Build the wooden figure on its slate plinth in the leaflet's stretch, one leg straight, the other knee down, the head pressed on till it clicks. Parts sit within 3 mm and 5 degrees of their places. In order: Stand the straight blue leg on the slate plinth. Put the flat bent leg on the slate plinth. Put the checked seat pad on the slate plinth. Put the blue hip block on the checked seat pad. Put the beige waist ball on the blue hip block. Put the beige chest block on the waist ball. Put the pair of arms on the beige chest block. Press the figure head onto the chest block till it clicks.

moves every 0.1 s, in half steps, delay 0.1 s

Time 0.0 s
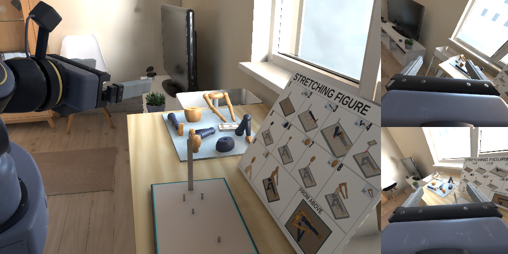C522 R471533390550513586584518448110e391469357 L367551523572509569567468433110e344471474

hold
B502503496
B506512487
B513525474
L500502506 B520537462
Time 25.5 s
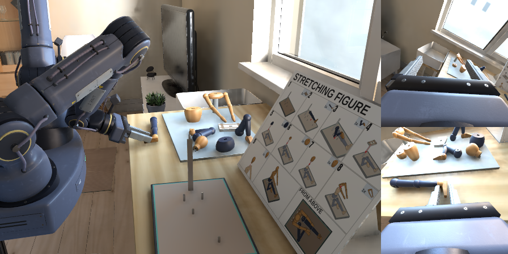C522 R466613504584546527528506404022e461529458 L417566573592509538539467414110e378486535

hold
R499500499500500500478
hold
hold
hold
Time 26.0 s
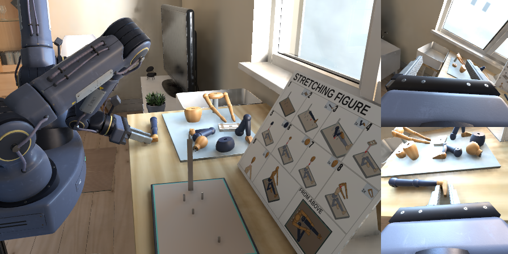C522 R466614504584546527528506404014e461530458 L417566573592509538539467414110e378486535

hold
hold
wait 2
R499478499
R501454496
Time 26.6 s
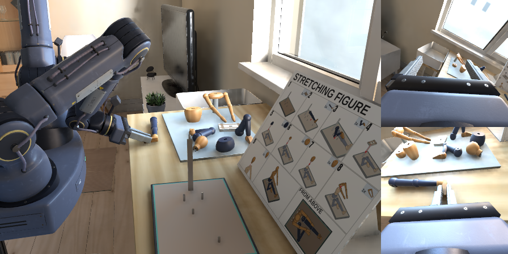C522 R466613504584546527528506404011e461530458 L417566573592509538539467414110e378486535

R507426482501502501500
R514414463500504503500
R524414439501508504500
R532426424501510504500
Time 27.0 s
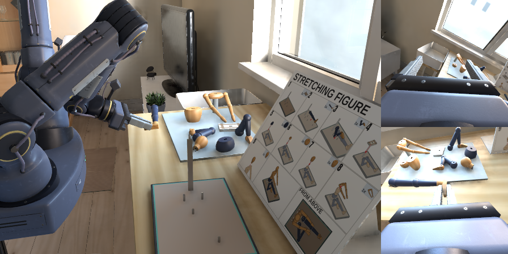C522 R469597497584548525525507403011e462515444 L417566573592509538539467414110e378486535

R536432414501512507500
R537432413501512507500
R537432413501512507500
R537432410501512504500e456446361
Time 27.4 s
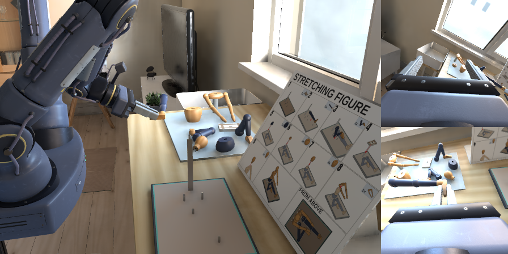C522 R475585482583552520518508402011e461505425 L417566573592509538539467414110e378486535

R537430410503512506500e436448358
R536432411501510507500e413452366
R537432413501510507500e388454380
R537432410501512507500
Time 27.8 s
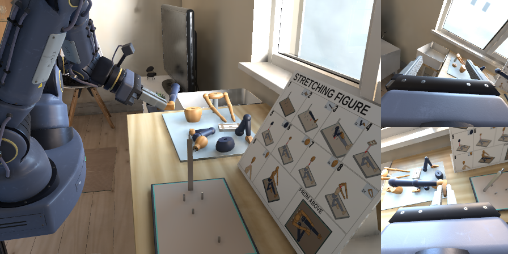C522 R483571464582556514510510401011e448494396 L417566573592509538539468414110e378486535

R536436411501512507500
R536442408501510510500
R533466414503506520500
R532486418501500530500
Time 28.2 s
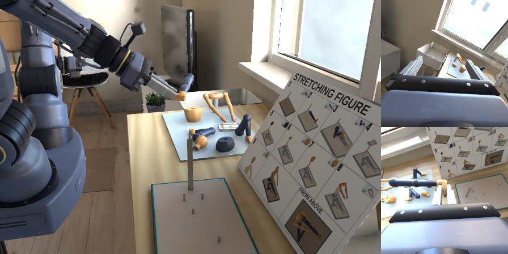C522 R491559446579561509502511401010e418487380 L417566573592509538539468414110e378486536

R527498428501496535500
R523500432503494537500
R520504438501492538500
R519506439501490538500
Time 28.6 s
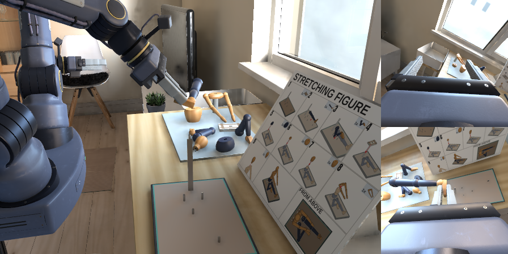C522 R497559431561578511502513401010e402485381 L417566573592509538539468414110e378486535

R517506441500490540500
R515504441501490538500
R515504441500490540500
R516504442498492538500
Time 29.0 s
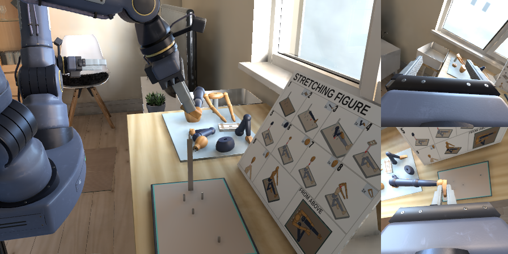C522 R500560419537592515505514401010e408486380 L417566573592509538539468414110e378486535

R516502442498492538500
R516502439498492538500
R516500439498490538500
R516500439498492538500
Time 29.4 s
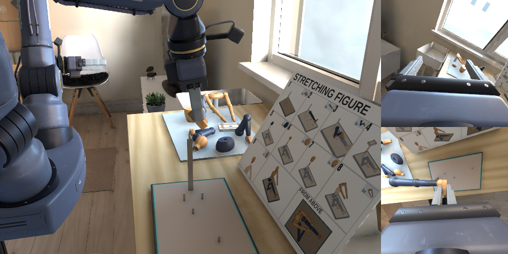C522 R504560407510598515507515401010e422489377 L417566573592509538539468414110e378486535

R516500439498492538500
R516500439498492538500
R516502439498490538500
R515506441498490538500
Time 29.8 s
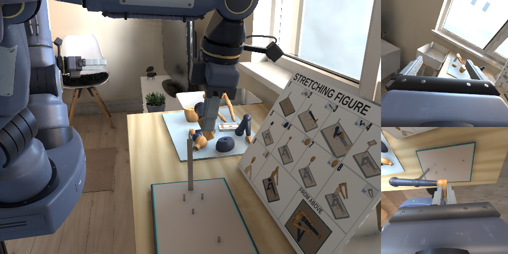C522 R508560393478597514510516402010e443499373 L417566573592509538539468414110e378486535

R515518441497490537500
R513532442496490535500e585562515
R512560449497492531500e573560517
R509584463497494523500
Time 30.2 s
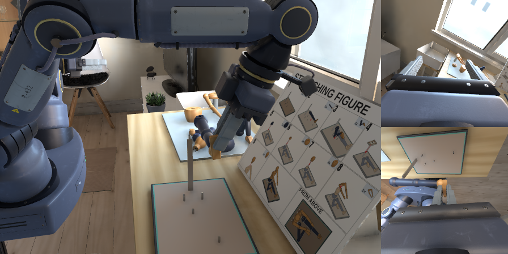C522 R511565383456589510512517402010e456509374 L417566573592509538539468414110e378486535

R504602479497496514500
R500606492
R499596499
R497578500
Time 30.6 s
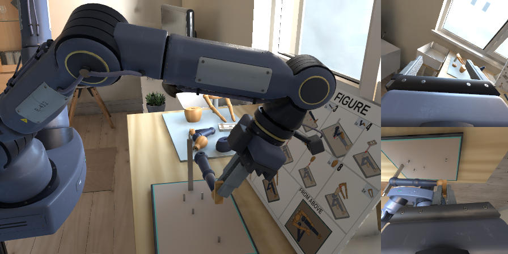C522 R512588379448585508512517402010e466520374 L417566573592509538539468414110e378486535

R499558501
R499538501501500499500
R499518501
hold
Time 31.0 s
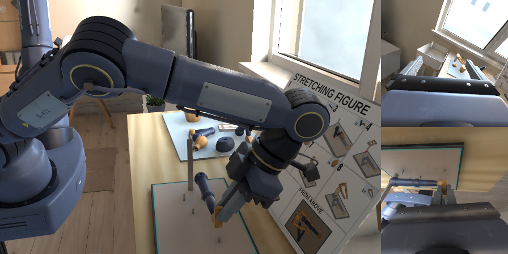C522 R512597379448585508512517402010e468523373 L417566573592509538539468414110e378486535

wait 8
R499498501
hold
hold
hold
hold
hold
hold
R501512496503498503500
R504524490503496506500
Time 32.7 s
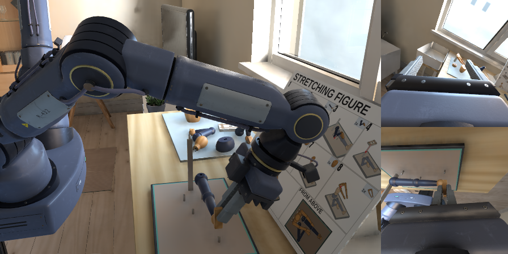C522 R512597379449585508512517402010e468523372 L417566573592509538539468414110e378486535

R503530492
R501526496
R500522500
R499520501
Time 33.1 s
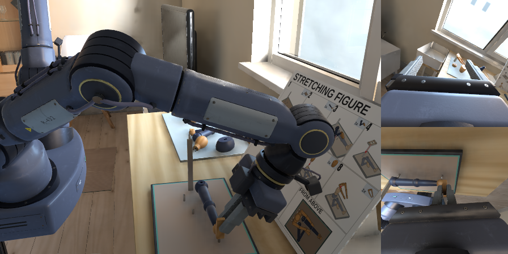C522 R513603378446584508514519403010e470528372 L417566573592509538539468414110e378486535

R499520501
R497518503
R499510501
hold
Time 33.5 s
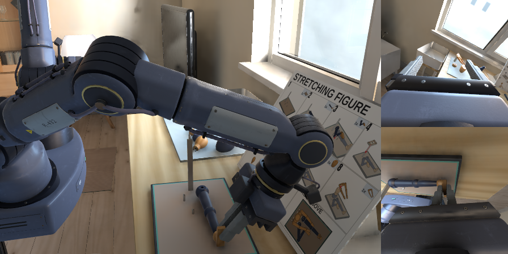C522 R513607378446584508514518403010e471530372 L417566573592509538539468414110e378486535

hold
hold
R497500503499500499500
hold
R497500503496500499500
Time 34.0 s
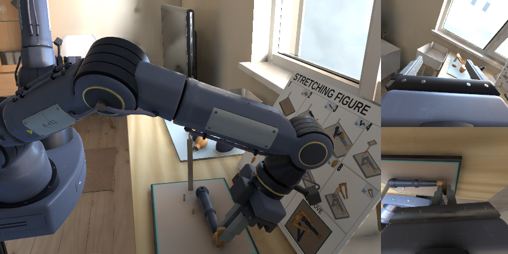C522 R513607378447584507514517402010e471530372 L417566573592509538539468414110e378486535

hold
R497500503497500500500
hold
hold
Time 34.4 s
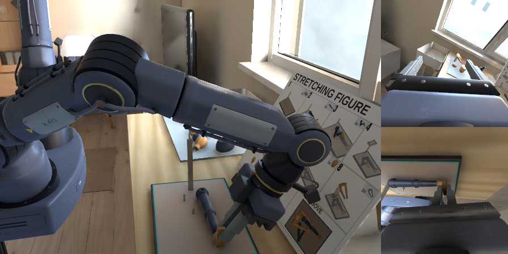C522 R513607378447584505514515402010e471529373 L417566573592509538539468414110e378486535

R499498501
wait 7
R497498500500500500510
R497498500500500500507
R497500503
hold
hold
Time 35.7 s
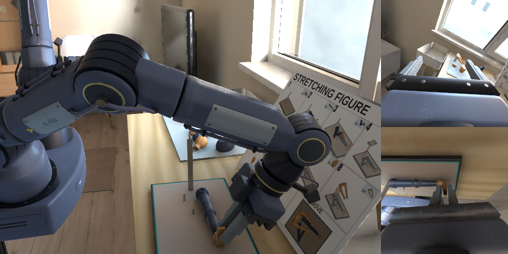C522 R513607378447584505514515402017e471529373 L417566573592509538539468414110e378486535

R499498499
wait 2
R497494500 L499500499
R497478500 L506502494500506503500
R499460499500502497500 L514504486500514506496
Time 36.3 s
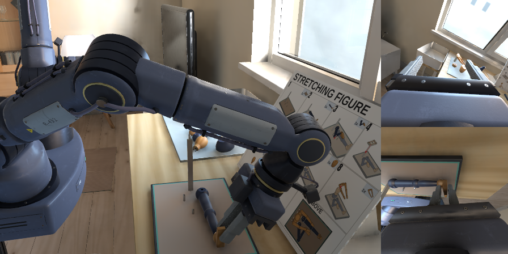C522 R513607378447584505514515402017e471529373 L417566573592509538539468414110e378486535

R496442490500506489500 L526508478500524508500
R494434480500512480500 L534510469500532511493
R492444472500516472500 L538512465500536511500
R493460467500518466500 L541512462501538513491
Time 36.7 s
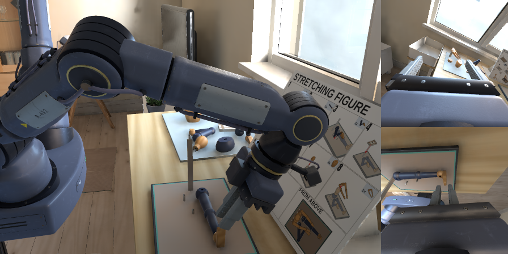C522 R513597376453588507511514402017e465521371 L422568569596514524527469409109e379485534

R492470466499518465500e424448466 L541512462503538514500
R493472467497516466500e424456466 L538512465503536514496
R493472465496516465500e425456475 L538512465503536514500
R493472465496518465500 L538512465504536513497
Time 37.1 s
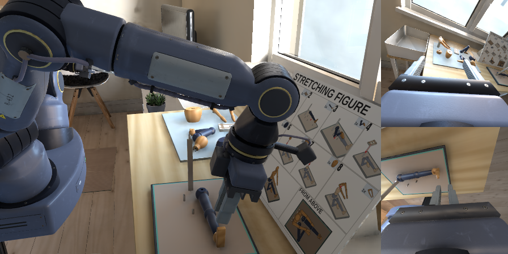C522 R511590369477597511502512401017e450510364 L431570561597523498505472404096e379485532

R493472465496518465500 L537512463504538513500
R493472465495516466500 L536512465506538511497
R492470463493516465500 L536512465507538513500
R492468463492516466500 L536512465508536511497
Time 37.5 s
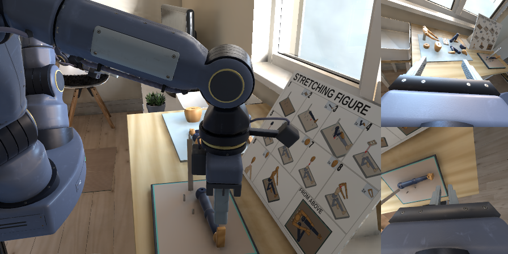C522 R510584361505600508492509401017e432499365 L440573553590533471479475406090e378485534

R492468460492516466500 L536512465508536511500
R493470462492516466500 L534512466508536511497
R492468460492516466500 L534510466510538510500
R492468460490516467500 L533510468510536510497
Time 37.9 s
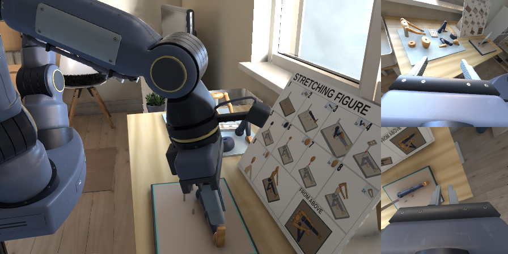C522 R509579354527596502483506402017e422493368 L447576547578542454459477411084e379486537

R492472466490514473500 L530510473510530507500
R495478475492510477500 L523508480508524506500
R494480477493508479500 L519506482507520504500
R494482477493508482500 L517506483506518503497
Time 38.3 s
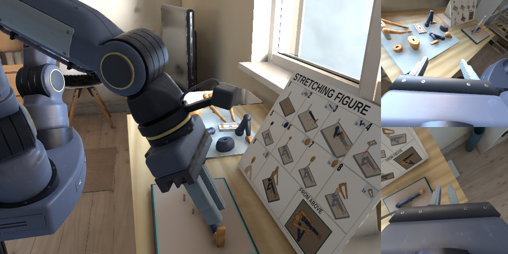C522 R508573348545589492475504403017e414489374 L454578541564549441442480421081e380488542

R493484479493508484500 L514504486506516503500
R494486483496506487500e480498503 L513504487506516503500
R493498487497504491500e475510474 L511504489506514503500
R493498484496506490500e459524447 L511504486504514501500
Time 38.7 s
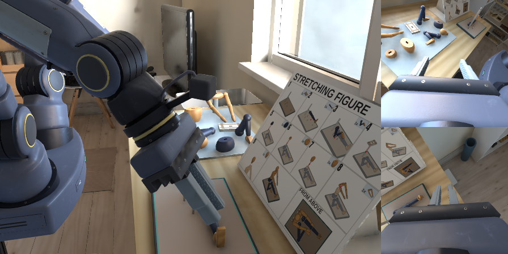C522 R508570344554583486471503404017e409488375 L457579538555553435433482428078e382490545

R494482483494506486500e442536430 L511504486504514501496
R493474484493504484500e431556410 L514504486506516503500
R494472480490506482500e434570405 L517506486507518504500
R497476475490508482500e450560429 L518506485508520503500
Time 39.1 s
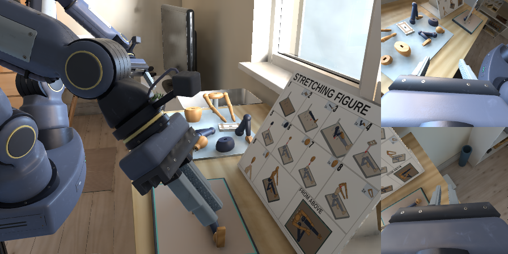C522 R506567340561577481467502406017e395499356 L460580535545557431425483436074e386492549

R497478475490510482500e464544454 L521506482508522503497
R493478476489510480500e465544462 L526508478511528503500
R492480477490508482500e468544464 L533512473514534503497
R493484482492506486500e476534473 L536512471514538503500
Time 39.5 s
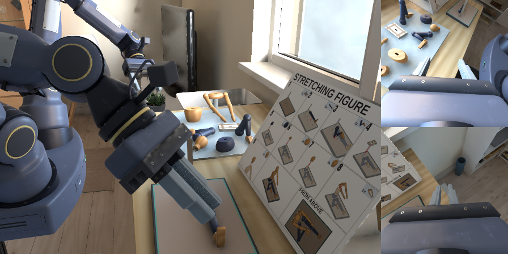C522 R505563335569566471461501408017e388508348 L465582531531563429415485449068e392496554

R497488489496504490500e487520484 L537512472513538502497
L536512473514536500500
L536512473516536499496
L536510473516536499500e558528510
